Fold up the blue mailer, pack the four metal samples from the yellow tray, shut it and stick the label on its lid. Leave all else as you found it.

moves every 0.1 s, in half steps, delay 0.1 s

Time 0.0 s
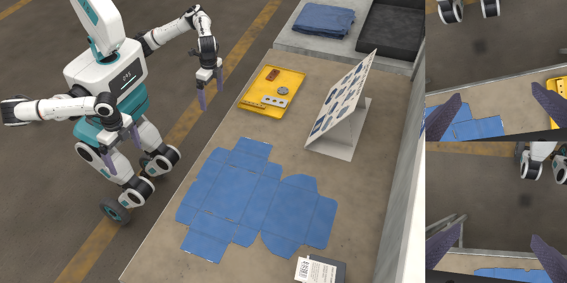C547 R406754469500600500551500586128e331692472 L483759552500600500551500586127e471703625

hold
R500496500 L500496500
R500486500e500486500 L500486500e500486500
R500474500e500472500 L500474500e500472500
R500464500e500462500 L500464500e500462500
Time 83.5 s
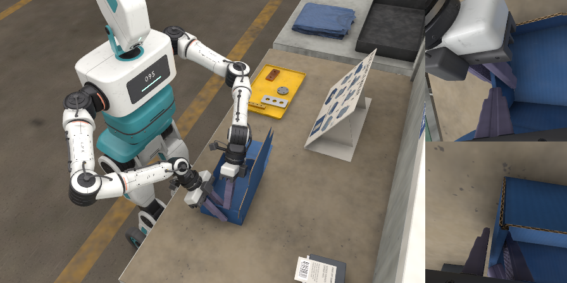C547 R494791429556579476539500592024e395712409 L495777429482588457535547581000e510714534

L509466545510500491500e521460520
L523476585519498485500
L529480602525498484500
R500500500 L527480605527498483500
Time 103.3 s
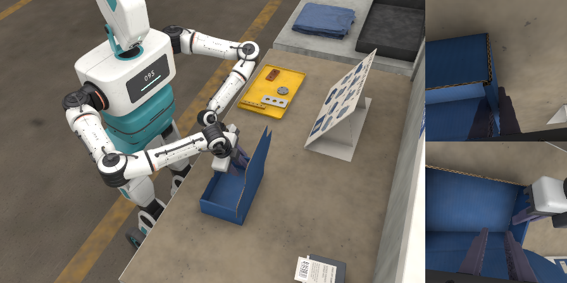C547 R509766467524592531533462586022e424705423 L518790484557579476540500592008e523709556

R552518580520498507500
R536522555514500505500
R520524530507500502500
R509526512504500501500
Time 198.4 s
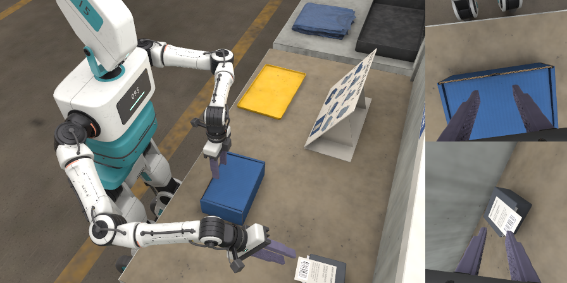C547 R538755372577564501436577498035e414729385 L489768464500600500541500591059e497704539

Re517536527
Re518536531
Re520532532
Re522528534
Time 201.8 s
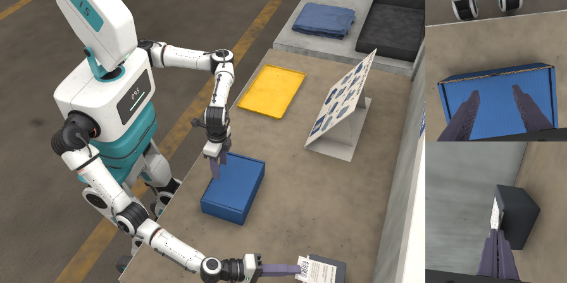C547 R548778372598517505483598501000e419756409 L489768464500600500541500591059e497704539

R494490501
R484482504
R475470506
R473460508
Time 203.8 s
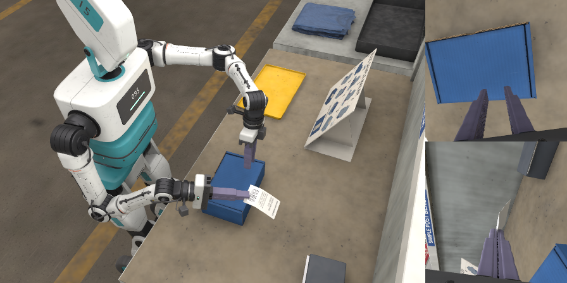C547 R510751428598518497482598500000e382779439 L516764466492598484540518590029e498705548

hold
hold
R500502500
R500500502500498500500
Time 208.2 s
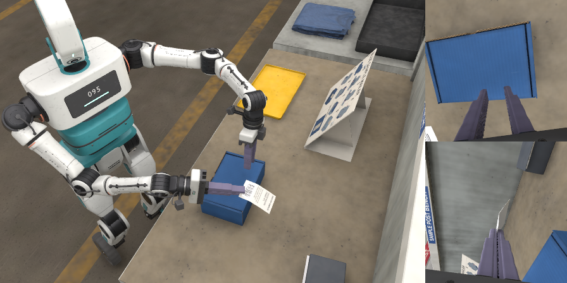C547 R510751429598517497483598500000e373757449 L516764466493598484540518590029e487704544

hold
hold
hold
Re498498490
Re492494473
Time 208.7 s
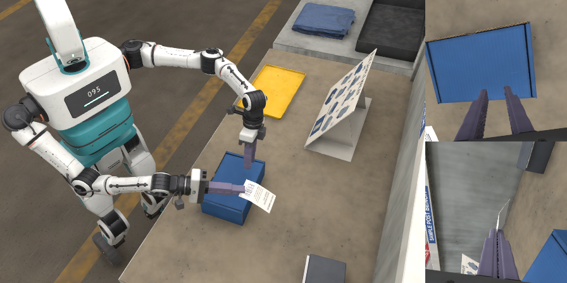C547 R510751429598517497483598501000e373757448 L516764466493598484540518590029e487705544

Re489488464
Re491486461
R492504510e485496471
R472512540e472524503
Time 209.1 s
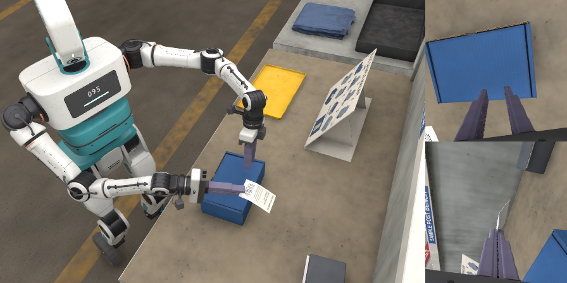C547 R509751429598517497483598500000e370755441 L516764466493598484540518590029e487705544

R451520571e458552541
R438524591e448566566
R436524594e446562575
R442522584e449550572
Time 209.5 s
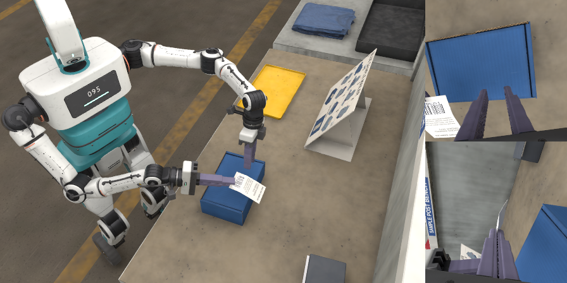C547 R497756447598517497483598500000e359768453 L516764466493598484540518590029e487705544

R456516566e462532554
R479508534500498500500e480514527
Re496504507
R500500500
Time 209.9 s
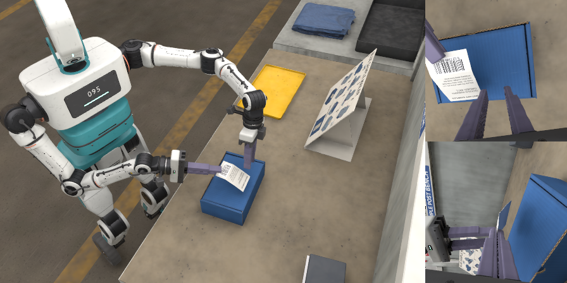C547 R491758456598517497483598500000e354773461 L516764466493598484540518590029e487705544

hold
R500500500
hold
hold
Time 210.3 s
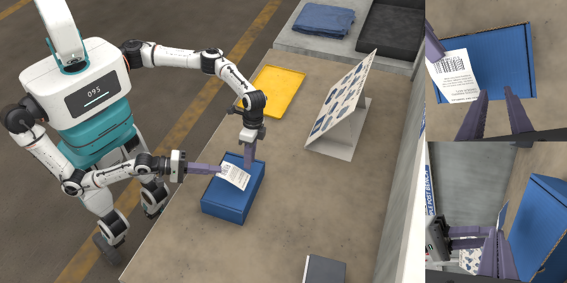C547 R491758456598517497483598500000e354773461 L516764466493598484540518590029e487705544

R500502500
hold
R500502502
hold
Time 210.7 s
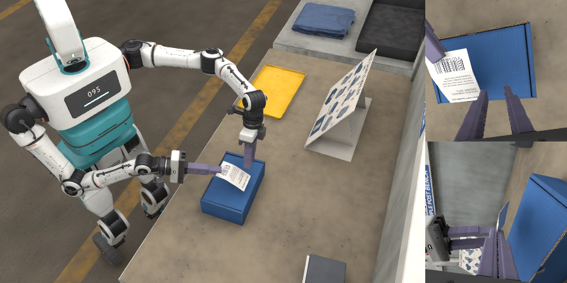C547 R491759456598517497483598500000e354773461 L516764466493598484540518590029e487705544

hold
R500512498 L495502489502500500500
R500526498 L488502474
R498536499 L483504463503500497500
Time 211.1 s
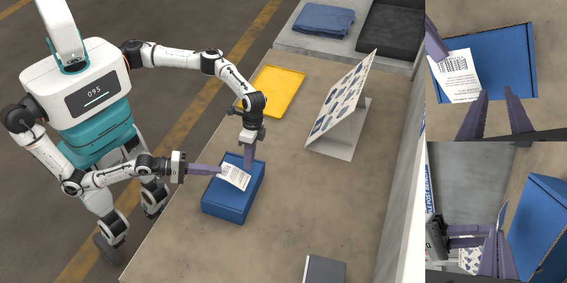C547 R491761456598517497483598500000e353773461 L515765463493599484540517590029e487705541

R496538501 L482504461503500497500
R495538503 L482504459504500499500
R493534504 L482504461504500499500
R492528502 L483504465503500497500
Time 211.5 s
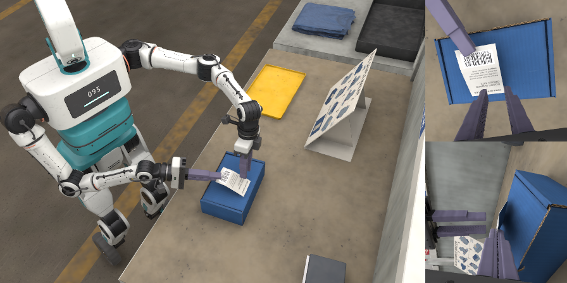C547 R490769456598517497483598500000e350774462 L511766455494599488540514591029e483704531

R492524502 L487506470503500497500
R495518503 L492520483507500496500
R499512502 L497536495509500496500
L500540500509500496500
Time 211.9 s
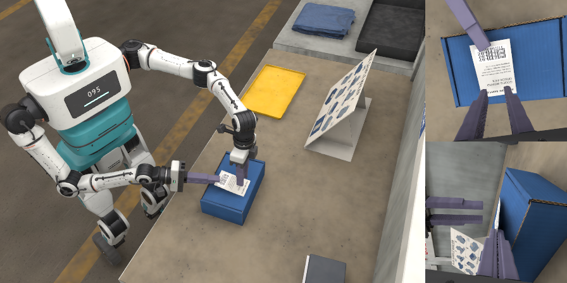C547 R489774457598517497483598500000e348775462 L509771451497600494540507591029e480705524

L500536500509500496500
L500528500509500494500
L500524500507500496500
L500520500
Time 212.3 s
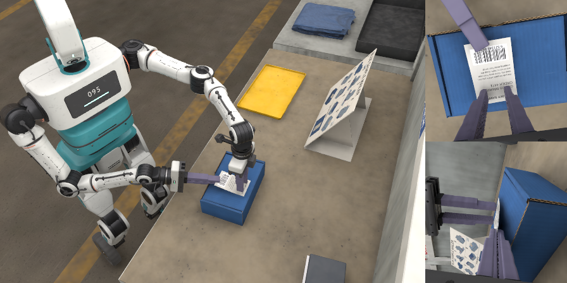C547 R489774457598517497483598500000e349775462 L509777450500600499541501591029e477708519

L500516502
L502514501
L502514501502500500500
hold
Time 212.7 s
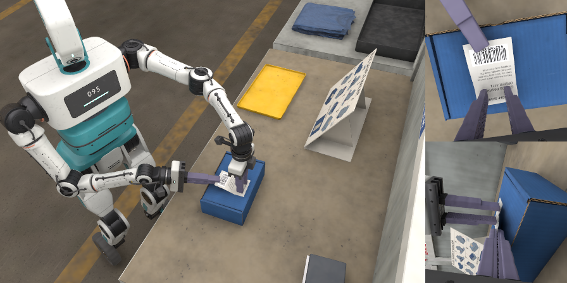C547 R489774457598517497483599501000e349775462 L509777450500600499541501591029e477708519

hold
R498502500498500500512
hold
hold
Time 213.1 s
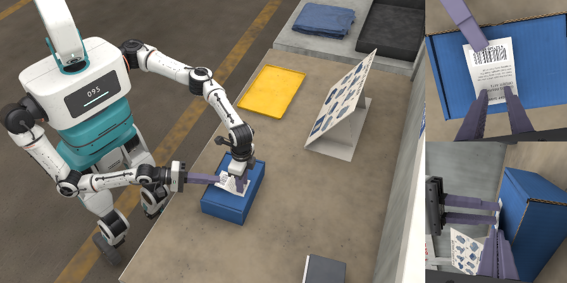C547 R489774457598517497483599500012e349775462 L509777450500600500541500591029e477708519

hold
hold
hold
hold
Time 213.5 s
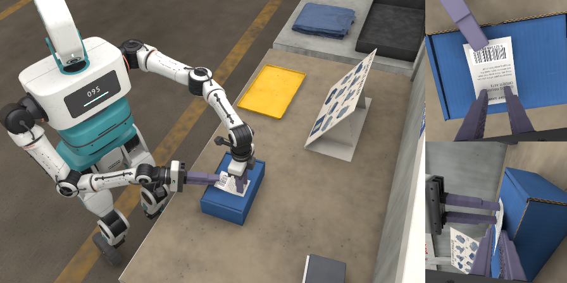C547 R489774457598517497483599500012e348775462 L509777450500600500541500591029e477708518

hold
R501500498
R501496498
R498494499
R488494501
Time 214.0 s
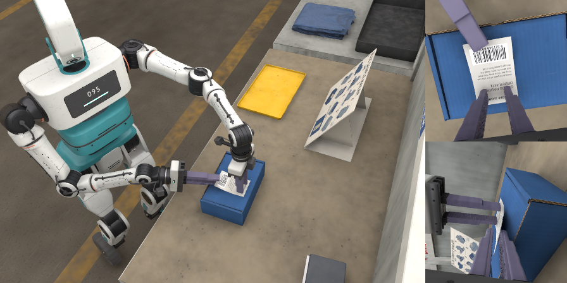C547 R488773457598517497483599500012e348775462 L509777450500600500541500591029e477708518

R473494500 L500506500
R457492500 L500496500
R444472499502500508500 L493486504
R436442499501500520500e485502495 L476476510e520484530
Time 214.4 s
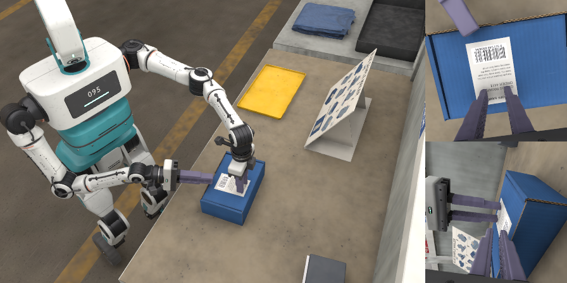C547 R479769457598520497480598501012e341777461 L508776451500600500541500591029e477708519

R441418485499500531500e523488476 L465482517
R452410464501500537500e564470448 L462500520
R464414453503500536500 L466520514
R475422455502500533500 L481530507
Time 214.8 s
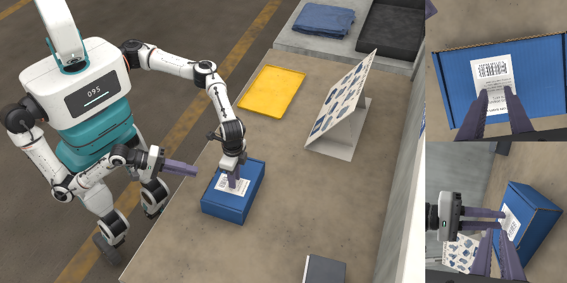C547 R467749449589546497454589502012e351772452 L500777454500600500541500591029e482707527

R484444467500500525500 L495526503
R492474485
L500506502
L499494502
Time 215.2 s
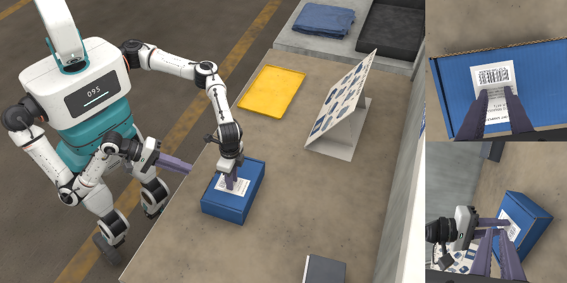C547 R465744446585553497447585501012e359765445 L500778454501600500541500591029e482708528

L489484507
L474474510
L463482515
L461500516
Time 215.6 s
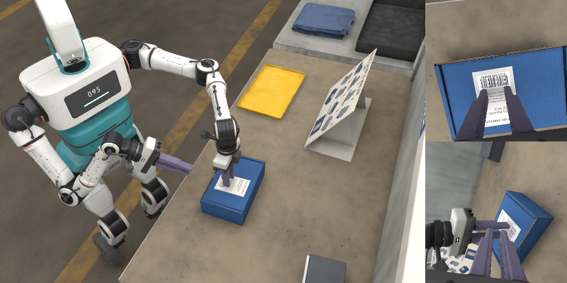C547 R466744446585553497447585501012e359765446 L494774457500600500541500591029e483707531

L470520513
L485532508
L495528503
hold
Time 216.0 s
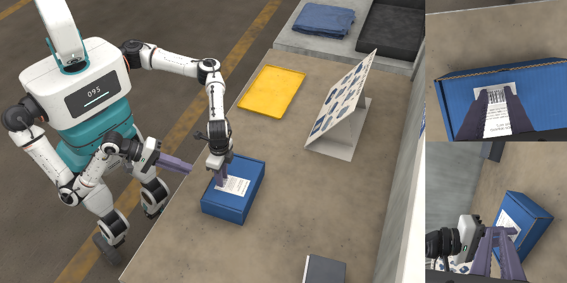C547 R466744446585553497447585501012e359765446 L491778459501600500540500591029e484709534

L498504500
R501502498 L498494500
L498488500
L500488498
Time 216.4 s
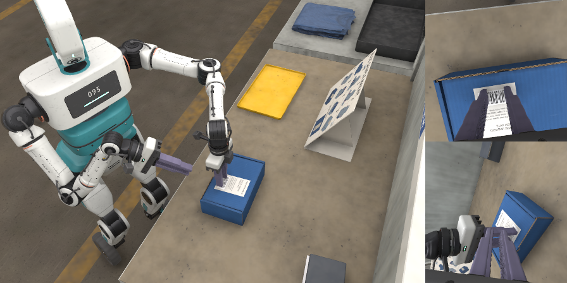C547 R466744446585553497447585501012e359765445 L491776459500600500541500591029e484709534

hold
hold
hold
R500500500500500500540 L497472505500500500540
R500500500500500500540 L497444513500500500540e507468513
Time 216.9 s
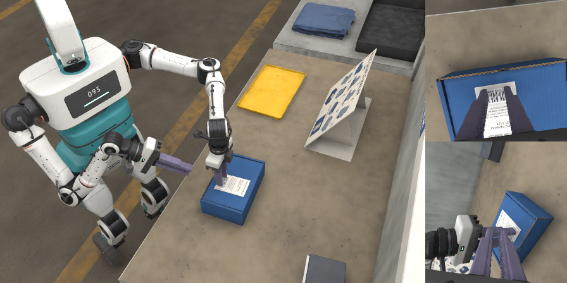C547 R466744446585553497447585501012e359765445 L490776459500600500541500591029e484708534

R500500500500500500540 L500432533500500500540
R500498500500500500540 L505434554500500500540
R500498502500500500540 L509438570500500500540
R500500502500500500540 L509446578500500500540
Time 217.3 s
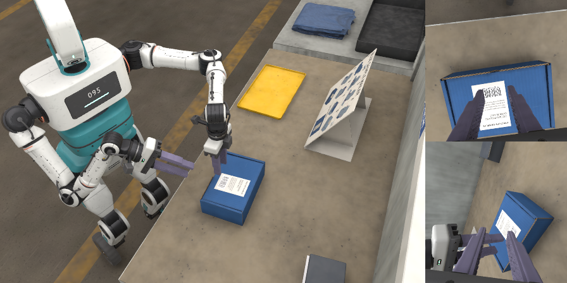C547 R466744446585553497447585501052e360765445 L491759470501600499541500591069e488701545

R500502500500500500540 L510454574502500501530
R500502500500500500540 L508462560
R500500498500500500540 L504480534
R500500500500500500524
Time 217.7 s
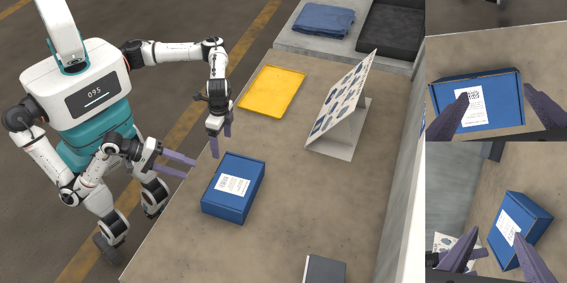C547 R466744446585553497447585501087e360765445 L493752482500600500541500591099e489699556

L500500500
R500500500
hold
hold
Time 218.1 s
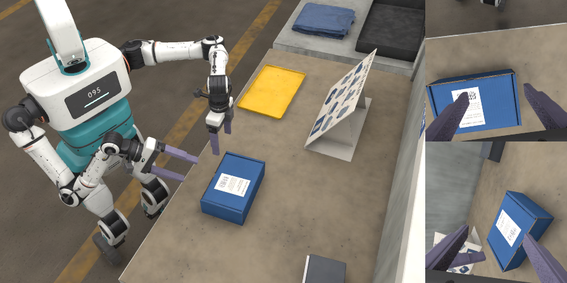C547 R466744446585553497447585501100e360765445 L493751482500600500541500591099e489699556

hold
hold
hold
hold
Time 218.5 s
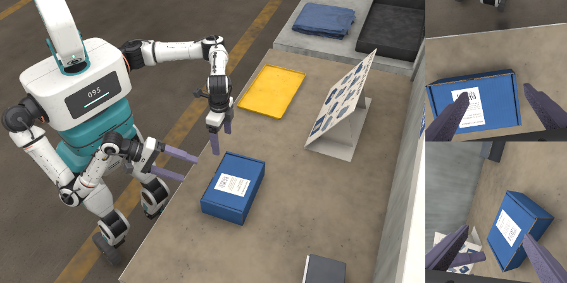C547 R466744446585553497447585501100e360765445 L493751482500600500541500591099e489699556

hold
hold
hold
hold
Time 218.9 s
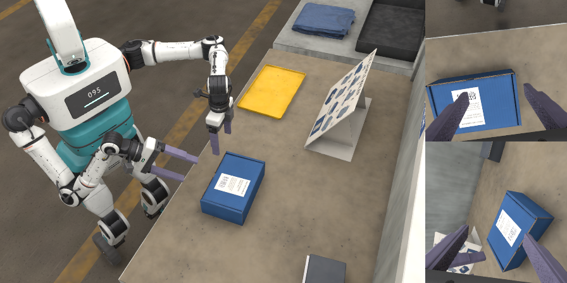C547 R466744446585553497447585501100e360765445 L493751482500600500541500591099e489699556

done
